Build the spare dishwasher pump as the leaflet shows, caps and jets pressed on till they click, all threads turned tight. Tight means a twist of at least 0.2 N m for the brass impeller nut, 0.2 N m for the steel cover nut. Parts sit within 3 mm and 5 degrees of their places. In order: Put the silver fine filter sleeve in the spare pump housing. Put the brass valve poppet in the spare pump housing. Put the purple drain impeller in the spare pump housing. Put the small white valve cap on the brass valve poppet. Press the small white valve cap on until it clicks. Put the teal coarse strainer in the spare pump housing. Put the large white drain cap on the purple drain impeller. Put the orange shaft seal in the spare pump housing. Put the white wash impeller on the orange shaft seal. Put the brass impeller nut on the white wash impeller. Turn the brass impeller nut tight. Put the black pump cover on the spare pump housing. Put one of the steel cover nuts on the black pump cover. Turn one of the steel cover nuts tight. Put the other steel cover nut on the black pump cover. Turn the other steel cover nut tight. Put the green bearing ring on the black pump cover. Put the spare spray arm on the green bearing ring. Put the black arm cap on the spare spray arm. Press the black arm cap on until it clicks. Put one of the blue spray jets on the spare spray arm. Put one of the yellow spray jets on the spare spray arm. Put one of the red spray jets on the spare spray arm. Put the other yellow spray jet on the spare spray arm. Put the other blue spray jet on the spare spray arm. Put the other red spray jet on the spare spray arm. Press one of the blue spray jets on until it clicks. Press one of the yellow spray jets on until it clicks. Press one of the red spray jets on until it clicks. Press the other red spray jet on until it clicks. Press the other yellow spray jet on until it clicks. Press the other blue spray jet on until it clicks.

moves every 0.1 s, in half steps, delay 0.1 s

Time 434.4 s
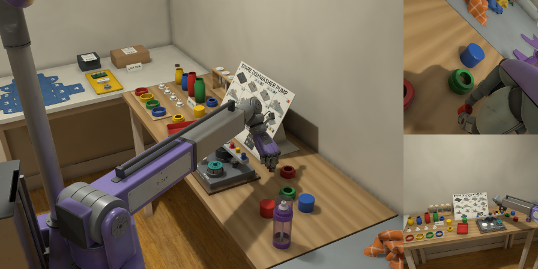C530 R550730591500600500553500415000t515537622i516562622m507532572r492528566l483531557e517676592

R459420581500466498500t502512496m500501498r500501497
R450440594500466498500
R441456598502466500500
R431468596502466500500
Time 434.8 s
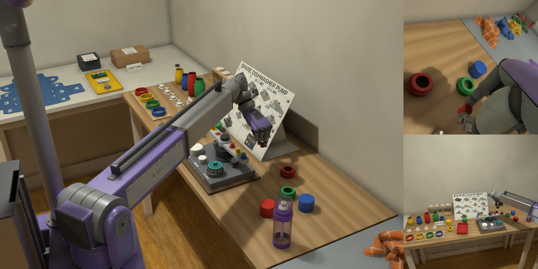C530 R541715608500600500572500431000t515537622i516562622m507533570r492529564l483531557e505665604

R420476590502466500500
R408488579500466500500
R398498567500466500500
R394508556502468500500
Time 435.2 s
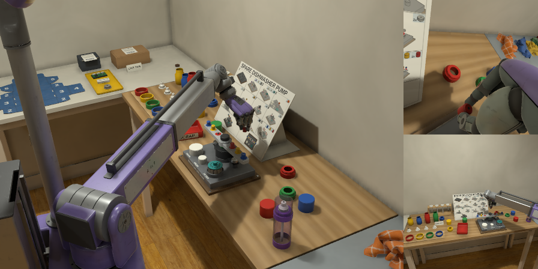C530 R525711626500600499586500450000t515537622i516562622m507533570r492529564l483531557e486663614

R401514545502470500500
R420520532502476500500
R447524520502484500500
R474520509502492502500
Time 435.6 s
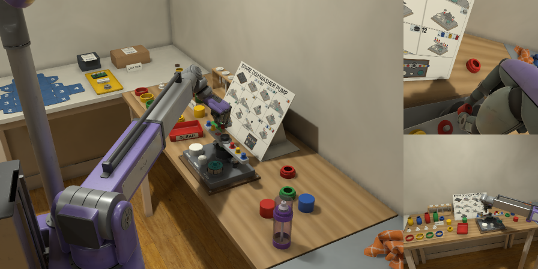C530 R506715635500600500594500467000t515537622i516562622m507533570r492529564l483531557e471666616

R489510502
hold
R500498498500500500500
hold
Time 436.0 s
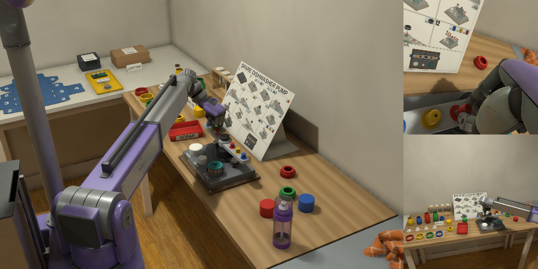C530 R504717636500600500595500469000t515537622i516562622m507533570r492529564l483531557e470667616

hold
R502500498
R504502499
R504504499
R500504498
R500504498
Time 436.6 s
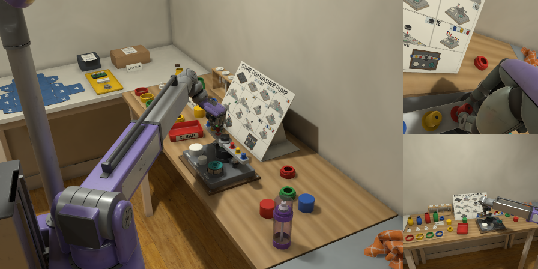C530 R505718636500600500595500469000t515537622i516562622m507533570r492529564l483531557e470668616

R500504498t502513495i501492498
R500504498
R498504498
R498504498
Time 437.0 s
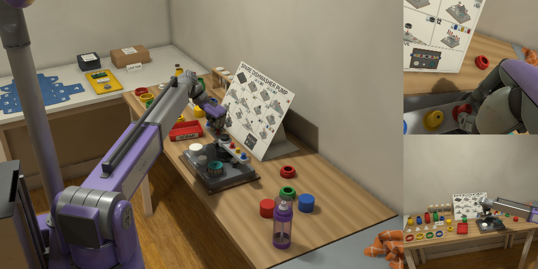C530 R505719636500600500595500469000t515537622i516562622m507533570r492529564l483531557e470669616

R500504498
hold
hold
hold
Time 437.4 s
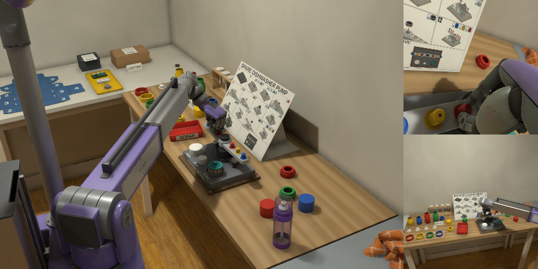C530 R505720636500600500595500469000t515537622i516562622m507533570r492529564l483531557e470670617

Rt501506498i500496499r500500499
Rt499500500i500499500r500500501
Rt500499500i500501500r499500500
Rt500499500r500500499
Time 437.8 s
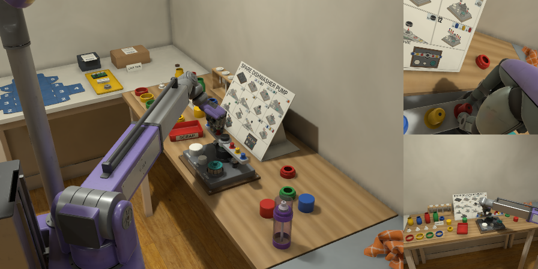C530 R505720636500600500595500469000t515536622i516564622m507533570r492529565l483531557e470670616

Rt500499500r500500499
Ri500501500
Rt500495500i499505501m500500501r500500501
Rt500492500i499506501m500502505r499500503l499501504
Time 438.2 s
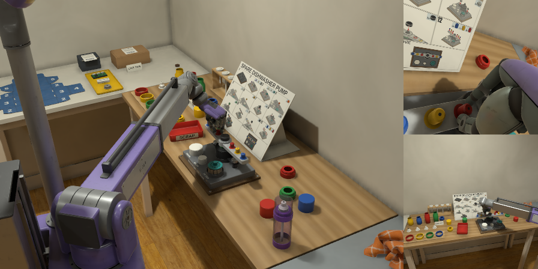C530 R505720636500600500595500469000t515534622i515565623m507533570r493529565l483531557e470670617

Ri499504500m500501510r499501509l500500508
Rt500496500i500501500m499502512l500501510
Ri500499500m500501507l500500506
R496484499500498498500t500497500i500501500m500502504r500502504
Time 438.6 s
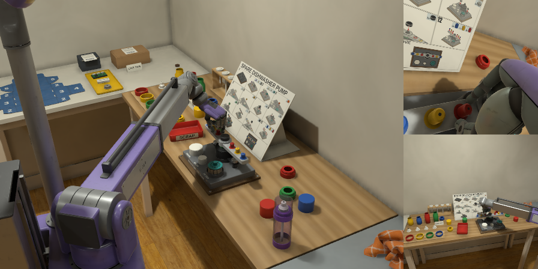C530 R505720636500600500595500469009t515527622i515569623m506535582r492530574l482532566e470670616

R492458500505496497500t500494500i500505500m500501503r500501503l500501502
R489448504498484500500t500491500i500509500m500501503r500501503l500501502
R489462506485466503500t500491500i500509500l500501504
R486480509475454503500m500501502
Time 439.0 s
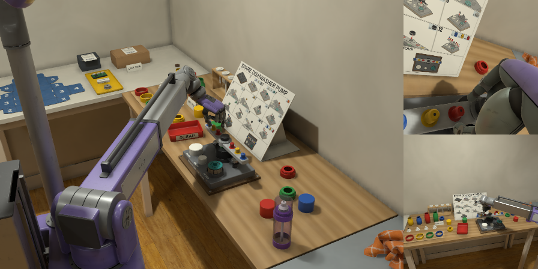C530 R503713637500600497598500481022t515519622i515576623m507536585r492531577l482532568e468664616

R483490511473448503500
R481492512471448502500
R481494510471448502500
R481498510469450502500
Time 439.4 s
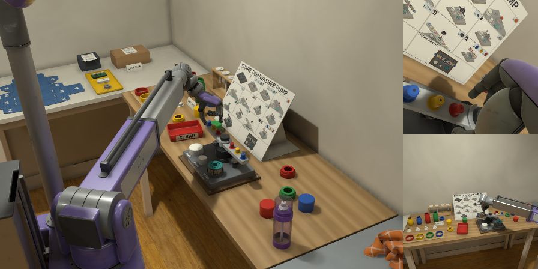C530 R499711639503597477598501517026t515516622i515579623m507537586r492531578l482532570e465663618

R481500510469450502500
R481500510469450502500
R480500510469448500500
R480502510469450500500
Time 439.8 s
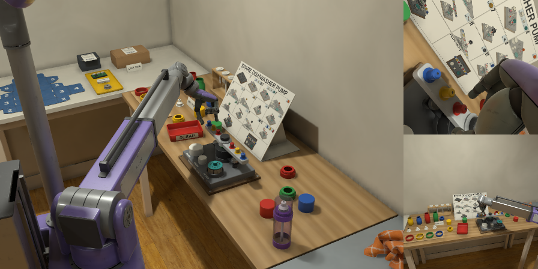C530 R496711641514590458586510550026t515516622i515579623m507537586r492531578l482532570e461663620

R480502510467450499500
R480504508468450497500
R480504508468450497500
R480504508468450497500
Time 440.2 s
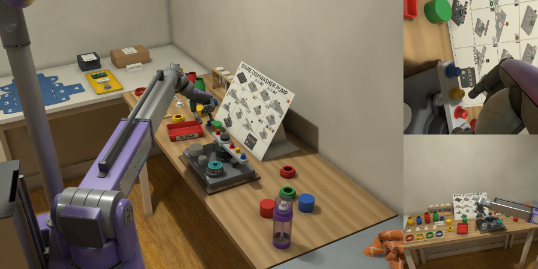C530 R493712643533578447564523573026t515516622i515579623m507537586r492531578l482532570e456665622

R480502506468450497500
R478502506468450495500
R478502506468450495500
R478504506467450493500
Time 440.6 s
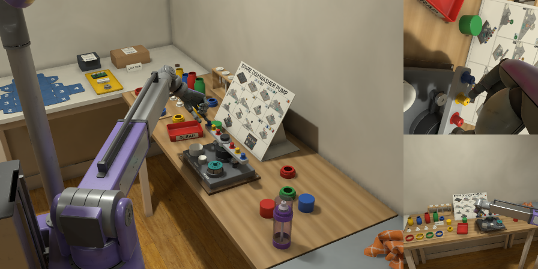C530 R489712645554564446536540584026t515516622i515579623m507537586r492531578l482532570e451667623

R481504504467452493500
R481504504469452493500
R479504504467452493500
R479504502467450493500
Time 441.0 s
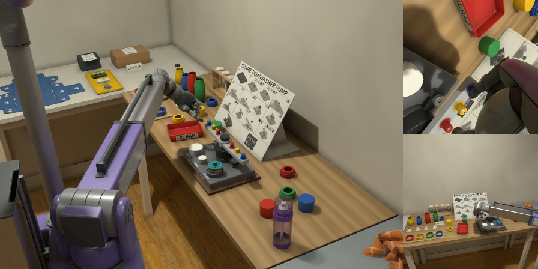C530 R486713647574549455510559580026t515516622i515579623m507537586r492531578l482532570e445670623

R481506502467452491500
R483506503467452491500
R483506503465452491500
R483506503466452489500
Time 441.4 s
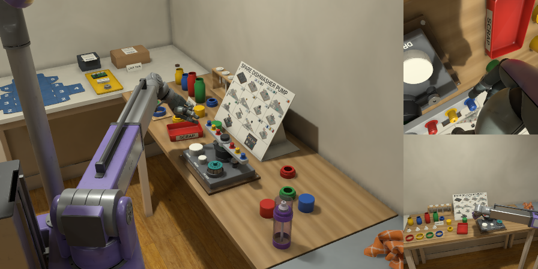C530 R482714648590535473489577563026t515516622i515579623m507537586r492531578l482532570e440673621

R485508501466452489500
R487512501466454489500
R490514500464454488500
R492514498464454488500
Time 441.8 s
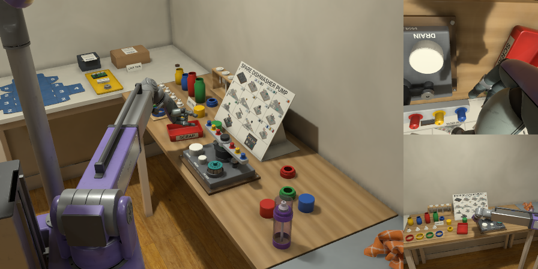C530 R480716650597523498479591536026t515516622i515579623m507537586r492531578l482532570e436677619

R498514498464454488500
R503518496464454486500
R507518495464454486500
R520518500469466490500
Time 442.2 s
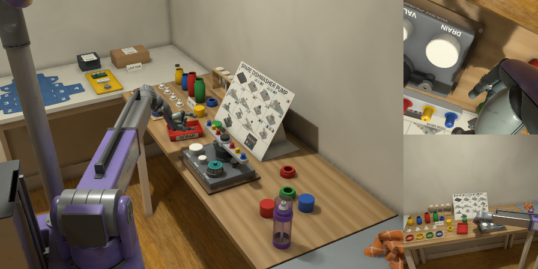C530 R480720650596517524481598505026t515516622i515579623m507537586r492531578l482532570e435682615

R541518509481484494500
R543516511492498498500
R525508505
R506500499
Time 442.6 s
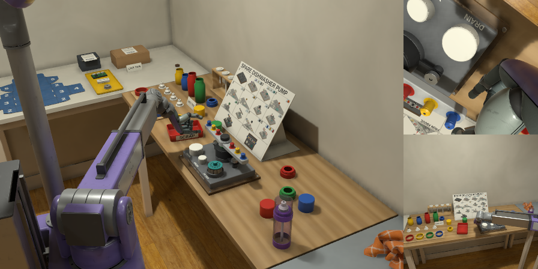C530 R487723652594517529483598495026t515516622i515579623m507537586r492531578l482532570e441685617

hold
hold
R518500504
R535504509t500503500i500498500
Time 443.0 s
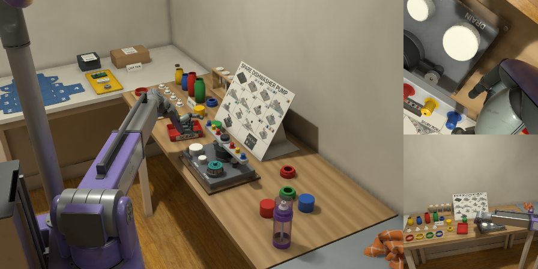C530 R488723653594517529483598495026t515516622i515579623m507537586r492531578l482532570e441685618

R542506513t500506500i500495500
R536506512i500495500
R522502504i500495500
R508498500t500503500i500495500
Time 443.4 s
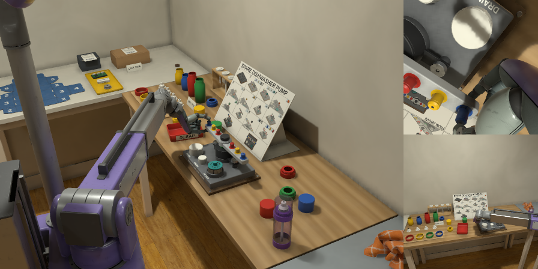C530 R495725655594517529483598495018t515522622i515574623m507537586r492531578l482532570e448686620

Rt500503500i500495500
Rt500504500i500495500
Rt501506498i501494499
Rt502522493i503478495m500498497r500499497l501499498
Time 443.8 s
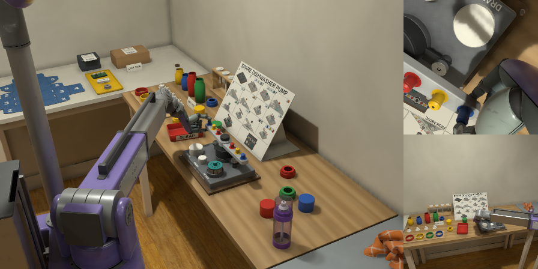C530 R495724655594517529483598495016t515522622i515570623m507537586r492531578l482532570e448686620

Rt505538482i507461485m500498496r500499496l501499496
Rt507548473i509451475m500498496r500499496l502499496
Rt507547473m500498496r500499496l502499496
Rt507547472i510452474m500498496r500499496l501500496
